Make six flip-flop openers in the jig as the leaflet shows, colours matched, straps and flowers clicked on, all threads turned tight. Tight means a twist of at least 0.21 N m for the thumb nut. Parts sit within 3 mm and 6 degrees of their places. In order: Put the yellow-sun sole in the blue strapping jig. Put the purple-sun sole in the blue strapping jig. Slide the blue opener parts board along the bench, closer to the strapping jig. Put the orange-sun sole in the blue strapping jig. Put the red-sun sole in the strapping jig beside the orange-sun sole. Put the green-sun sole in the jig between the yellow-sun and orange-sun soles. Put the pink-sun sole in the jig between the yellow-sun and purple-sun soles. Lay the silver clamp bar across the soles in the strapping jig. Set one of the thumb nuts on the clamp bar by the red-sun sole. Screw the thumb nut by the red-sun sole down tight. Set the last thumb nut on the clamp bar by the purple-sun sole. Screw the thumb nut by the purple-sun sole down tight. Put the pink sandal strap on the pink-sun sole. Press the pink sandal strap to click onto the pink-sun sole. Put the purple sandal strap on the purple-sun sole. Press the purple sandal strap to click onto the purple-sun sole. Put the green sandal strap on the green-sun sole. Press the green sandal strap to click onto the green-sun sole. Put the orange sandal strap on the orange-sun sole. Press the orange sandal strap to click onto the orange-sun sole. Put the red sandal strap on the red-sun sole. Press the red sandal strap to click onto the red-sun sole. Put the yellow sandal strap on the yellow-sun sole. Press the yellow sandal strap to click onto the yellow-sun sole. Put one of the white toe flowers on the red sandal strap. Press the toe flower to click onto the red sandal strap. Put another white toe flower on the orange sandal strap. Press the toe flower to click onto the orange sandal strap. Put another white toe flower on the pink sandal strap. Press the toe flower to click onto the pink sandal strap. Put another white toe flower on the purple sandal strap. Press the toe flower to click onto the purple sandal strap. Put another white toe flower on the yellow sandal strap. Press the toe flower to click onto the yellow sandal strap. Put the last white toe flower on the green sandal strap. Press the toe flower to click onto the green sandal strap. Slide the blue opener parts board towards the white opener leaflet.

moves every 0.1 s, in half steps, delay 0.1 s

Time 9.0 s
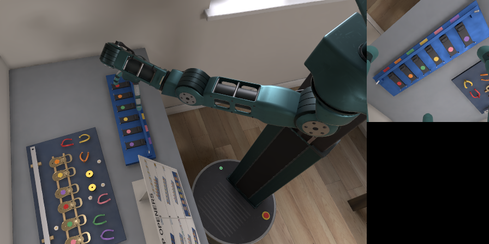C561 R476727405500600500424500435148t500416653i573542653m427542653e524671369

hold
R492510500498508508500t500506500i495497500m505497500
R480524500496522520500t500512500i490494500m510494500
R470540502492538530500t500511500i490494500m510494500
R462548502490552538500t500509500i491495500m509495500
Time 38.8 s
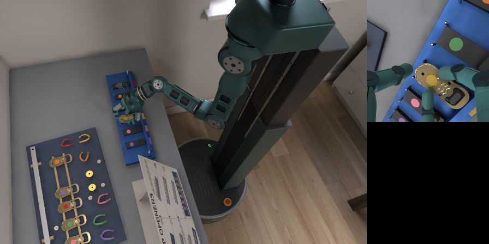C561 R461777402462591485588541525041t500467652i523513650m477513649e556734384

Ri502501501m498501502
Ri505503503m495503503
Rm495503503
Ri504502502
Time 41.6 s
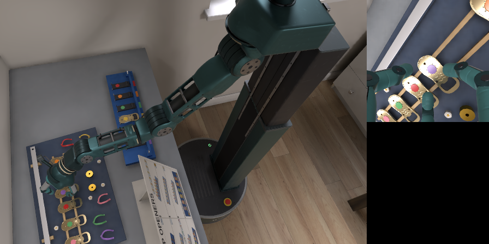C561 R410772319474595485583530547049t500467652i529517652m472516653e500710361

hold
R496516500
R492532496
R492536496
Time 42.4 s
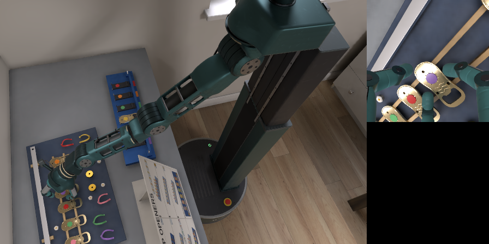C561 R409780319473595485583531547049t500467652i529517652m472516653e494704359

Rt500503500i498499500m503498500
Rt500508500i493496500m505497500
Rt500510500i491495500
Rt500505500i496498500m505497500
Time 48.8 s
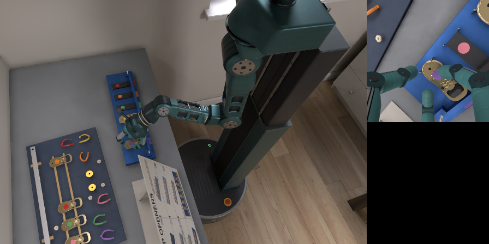C561 R468769370470595489585532541034t500475652i522513653m478513653e565734384

R431428451504496490500t500504499i495497498m505497498
R423438447504496488500t500512495i485491493m515491493
R421446445504494486500t500499500i501500500m499500500
R417450441506494486500t500505498i493496497m507496497
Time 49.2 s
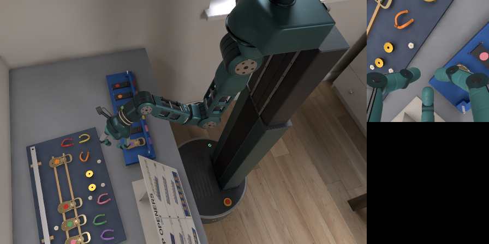C561 R455755360476597491586525544019t500481650i515509650m485509650e541733382

R415456441506494486500t500495503i507504504m493504504
R415462439506492488500t500502500i497498500m503499500
R413464439506492488500t500496503i506504504m494503504
R413466439506492486500
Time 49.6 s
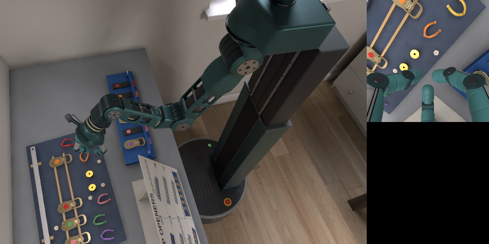C561 R437745348487599495586514549018t500482651i514508650m486508650e515724374

R413470439504494486500i505503502
R419476445504494490500t500499500
R433482453504496492500
R456488469502498496500
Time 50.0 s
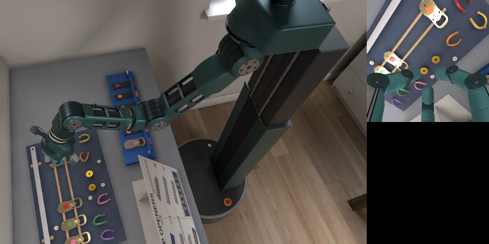C561 R419739336498600499584502554025t500479653i518511653m482510653e494706365

R480494488500498500500
R496500498
hold
hold
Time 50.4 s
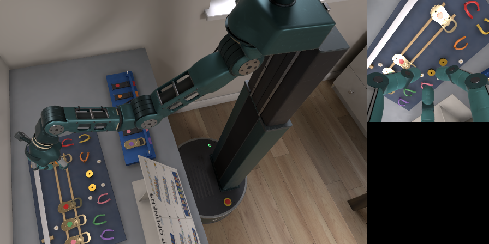C561 R414737331500600500583500555026t500479652i519511653m482510653e488697362

R500504500
R500514500e500514500
R500526500e500526500
R500538502e500538500
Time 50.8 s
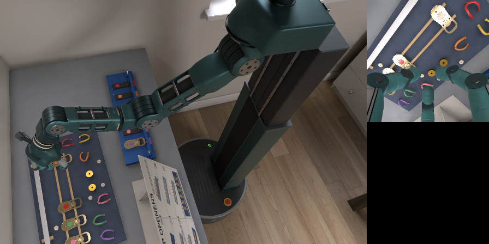C561 R414739331500600500583500555026t500479652i519511653m482510653e489699362

R500548502e500544500
R500554500e502546500
R500548500e500542500
R500540500e500540500
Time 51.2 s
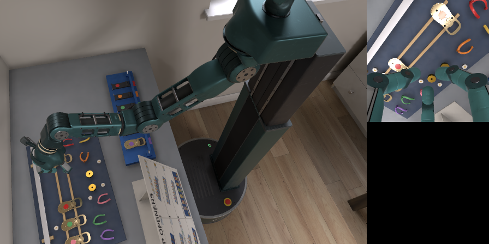C561 R414748332500600500583500555026t500479652i519511653m482510653e489707362

R500540500e500542500
R500542500e500544500
R500542500e500544500
R500540500e500542500
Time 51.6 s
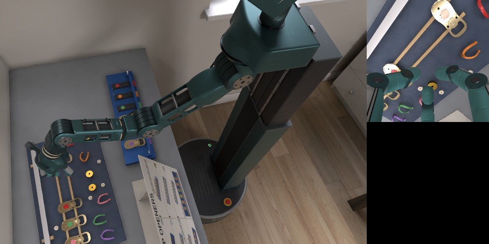C561 R414757332500600500583500555026t500479652i519511653m482510653e489716362

R500540500e500540500
R500540500e500540500
R500540500e500542500
R500542500e500544500
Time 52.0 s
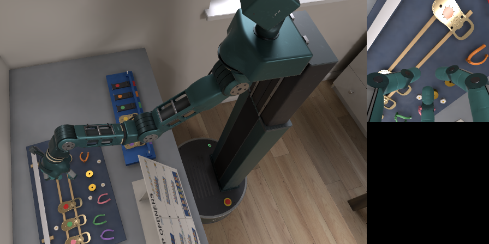C561 R414766332500600500583500555026t500479652i519511653m482510653e489725362

R500540500e500542500
R500532500e498538500
R500518500e498526498
R500504500
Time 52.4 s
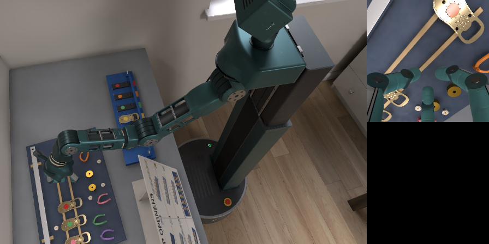C561 R414774332500600500583500555026t500479652i519511653m482510653e489734362

hold
hold
hold
hold
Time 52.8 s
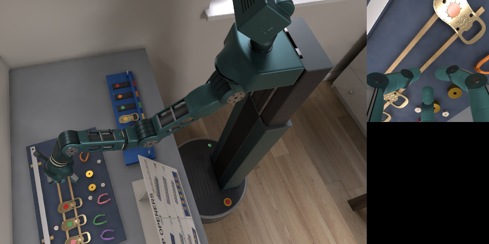C561 R414774332500600500583500555026t500479652i519511653m482510653e489735362

R502520498
R502538498
R502544498
R500534498t500503500i497498500m503498500
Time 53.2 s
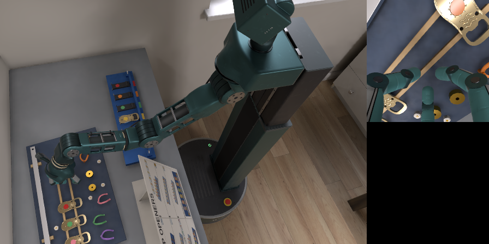C561 R414780331500600500583500555026t500479652i519511653m482510653e489736362

R498520498t500505500i495497500m505497500
R496506498
Rt500505500i495497500m505497500
Rt500499500i495497500m506497500
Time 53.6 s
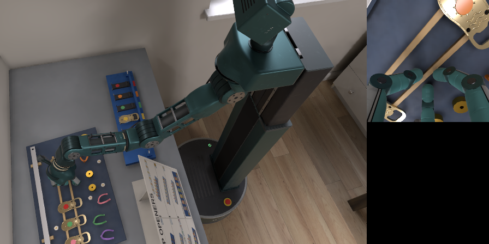C561 R414783331500600500583500555017t500483653i515509653m486508653e490737362

Ri494497499
Rt500506498i492496496m506496497
Rt500517492i481489487m517490488
Rt500525486i472484478m525485478
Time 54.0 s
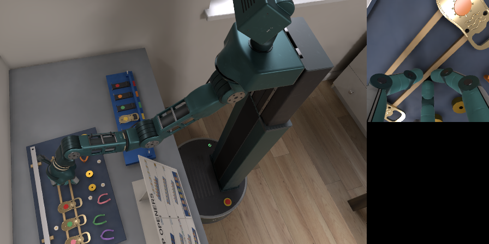C561 R413783331500600500583500555008t500484652i511506652m493504652e490737362

Rt500525485i472484478m522487481
R496502512i476486481m520488483
R494504528t500520488i476486480m521488482
R491504542t500521487i475486479m522487481
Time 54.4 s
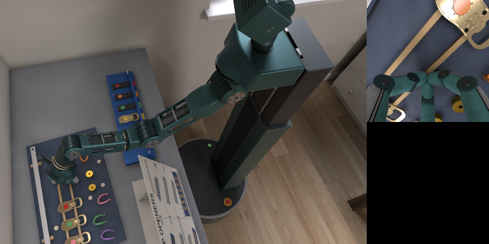C561 R414782331500600499583501555000t500489650i507504650m496502648e490737362

R489504556
R491504556502500498500
R493504554
R493504548
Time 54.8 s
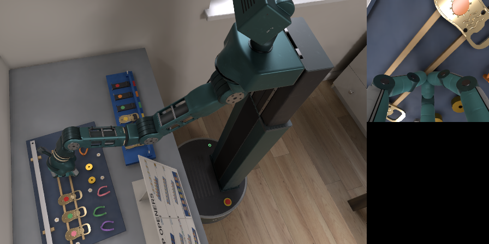C561 R412782340500600499583501555000t500489650i507504650m496502648e489738366

R493504550
R493504552
R493504552
R493504550
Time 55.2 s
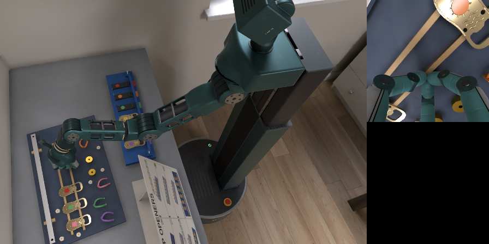C561 R411782348500600499583501555000t500489650i507504650m496502648e489739371

R493504546
R496504532
hold
R500504512
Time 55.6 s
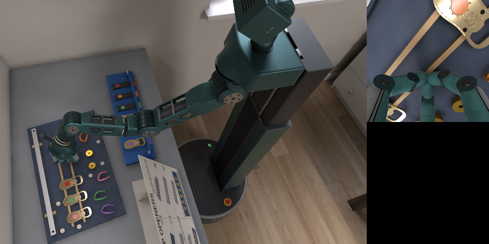C561 R410782354500600499583501555000t500489650i507504650m496502648e488739374

hold
R500504514
R498504528502506498500
R495504546502512498500
R493506558502514500500i476486480
R493506556502512500500
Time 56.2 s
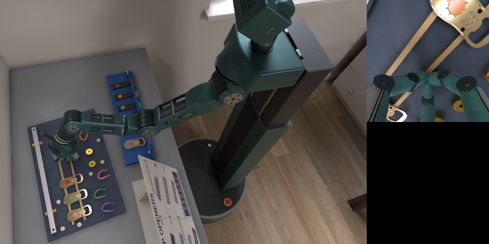C561 R410782357500600499585500552000t500489650i506504650m496502648e488739375

R493506556502512498500
R493506556502512498500
R493506556504512498500m522487481
R493506556504510500500t500520488
